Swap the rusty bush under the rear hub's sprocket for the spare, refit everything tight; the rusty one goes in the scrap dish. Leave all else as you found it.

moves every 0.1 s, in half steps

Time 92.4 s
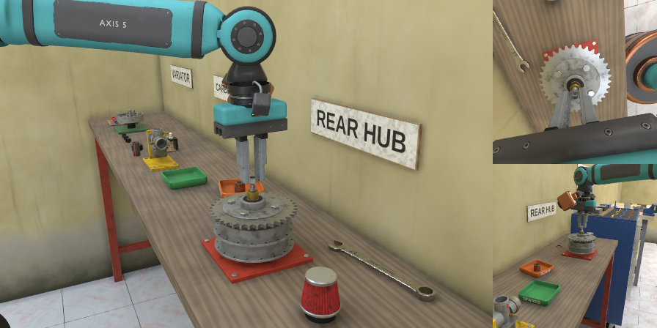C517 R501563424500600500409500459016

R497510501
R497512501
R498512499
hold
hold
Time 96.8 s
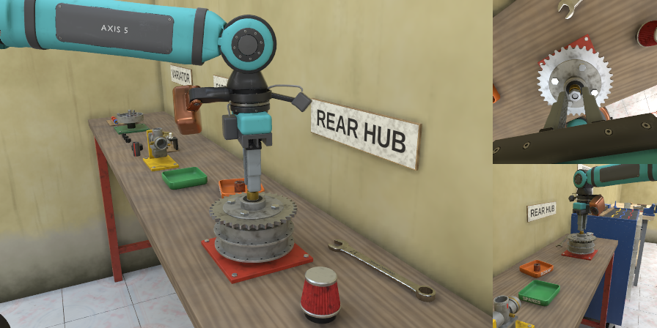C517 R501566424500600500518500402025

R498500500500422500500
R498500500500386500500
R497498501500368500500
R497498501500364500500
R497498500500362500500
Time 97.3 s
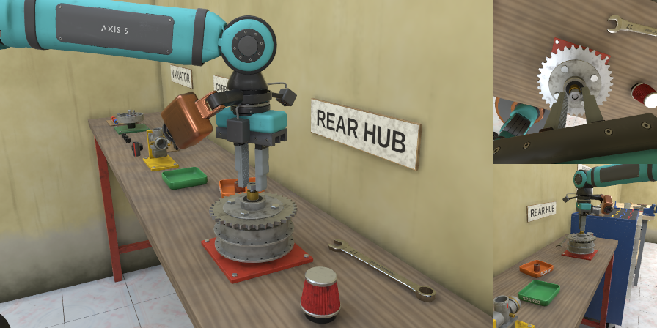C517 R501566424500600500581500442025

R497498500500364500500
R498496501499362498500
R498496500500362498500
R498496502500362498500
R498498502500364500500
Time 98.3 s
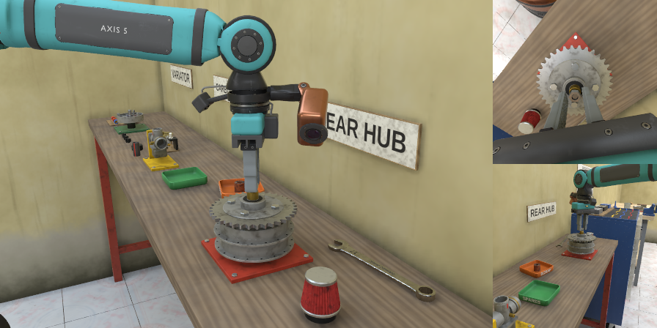C517 R501566424500600500501500600025

R498496500500364500500
R498498500500364500500
R498498499500364500500
R497498501500362500500
R499498502500362500500
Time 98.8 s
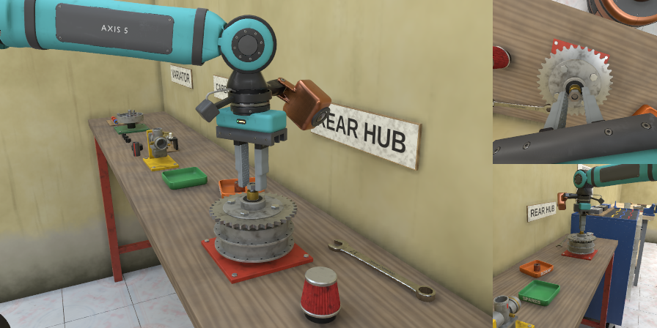C517 R501566424500600499414500552025

R498498501500362500500
R498496501502364499500
R498496500502364500500
R498496500500364500500
R498498500500388500500
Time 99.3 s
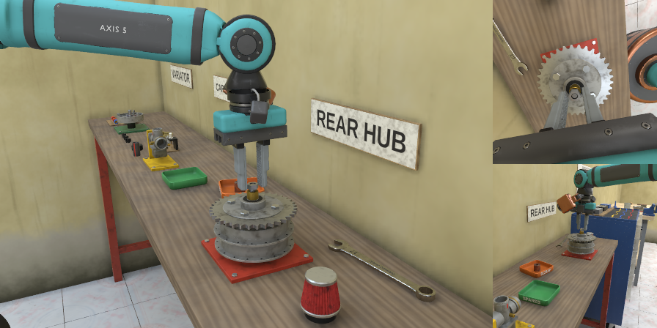C517 R501566424501600500408501462025

R498498499499432502500
R497498501
hold
R497498500500500500500
hold
hold
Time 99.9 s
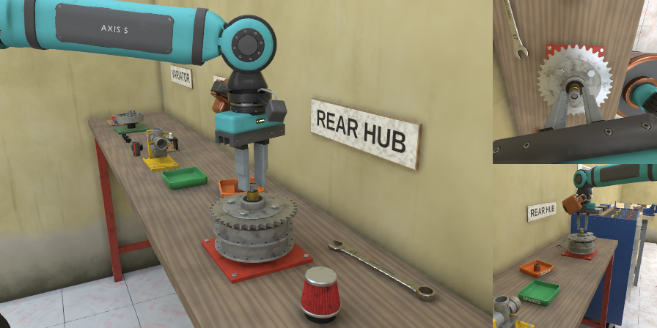C517 R501566424500600500423500436025

hold
R499498502500500500475
hold
hold
hold
R497498500500526500500
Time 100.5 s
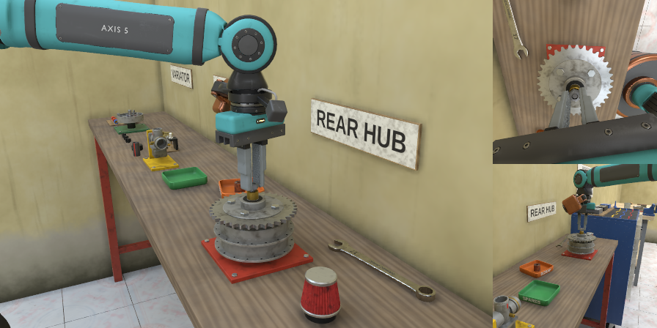C517 R501566424500600500423500436016

R497498500500570500500
R497498500500610500500
R497498501500630500500
R497498501500636500500
R498498500500638500500
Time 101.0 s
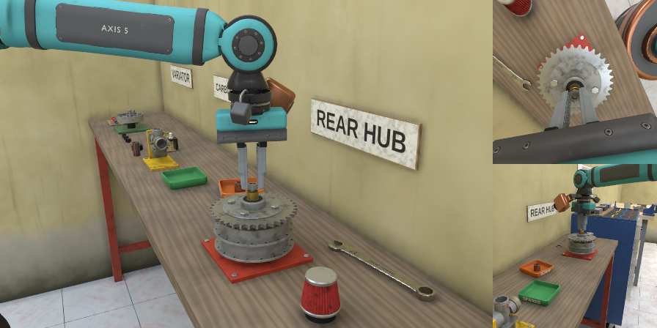C517 R501566424500600500400500505016

R498498500500638500500
R498498501500636500500
R497498499500636500500
R497498500500636500500
R497498500500638500500
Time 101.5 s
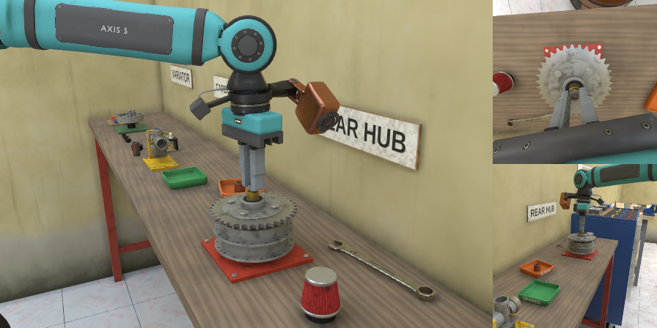C517 R501566424500600501444500583016

R497498501500638500500
R498498501499638502500
R496498500500636502500
R496498501500636502500
R496498501498636501500
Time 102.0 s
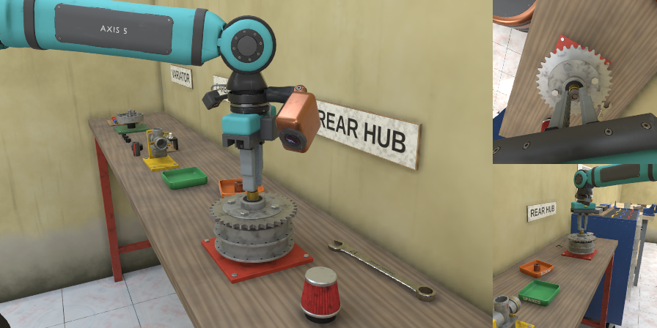C517 R501566424500600501552499585016

R497498499498638501500
R497498500499638501500
R497498501502638501500
R497498501500636500500
R498498502500636500500
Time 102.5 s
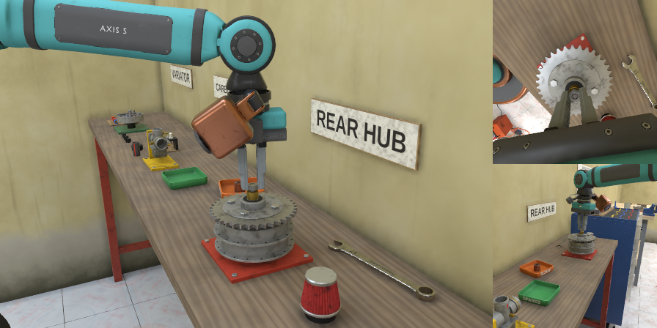C517 R501566424501600500600499508016

R498498500500636502500
R496498501502638501500
R498498501503638501500
R497498500500638500500
R497498500502620501500
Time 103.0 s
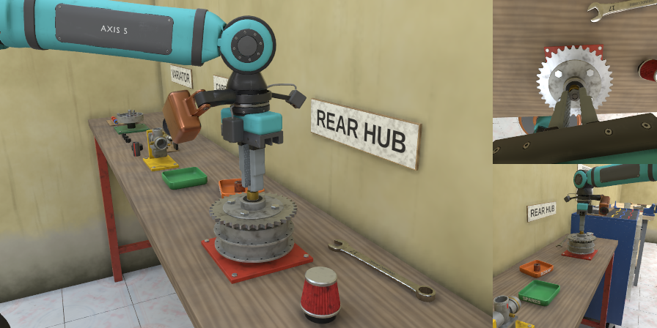C517 R501566424500600500557500418016

R497498501500578500500
hold
hold
hold
R498498500500500500510
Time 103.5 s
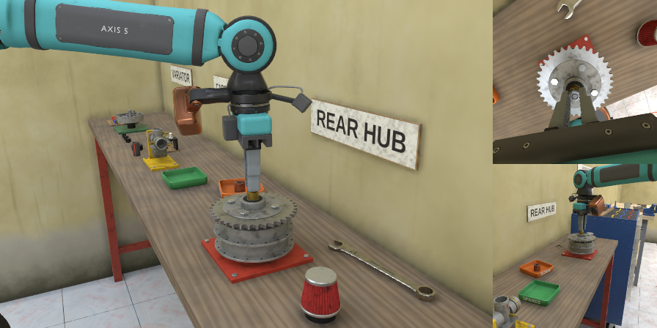C517 R501566424500600500516500401016

R498498500500500500509
hold
hold
R498496502500496500500
R498496502500462500500
